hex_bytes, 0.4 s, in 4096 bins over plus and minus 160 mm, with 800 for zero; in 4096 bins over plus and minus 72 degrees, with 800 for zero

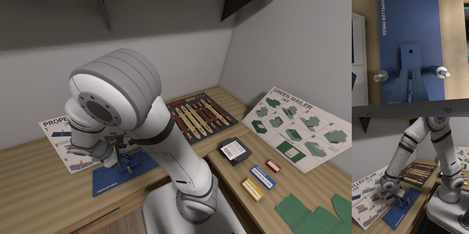R -253 574 263, 34 93 16, 47 -2 -88, 6. Base. Camera 660, 0 71 70, 100 0 0

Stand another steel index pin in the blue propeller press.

8118418077FD804807FEF800800800
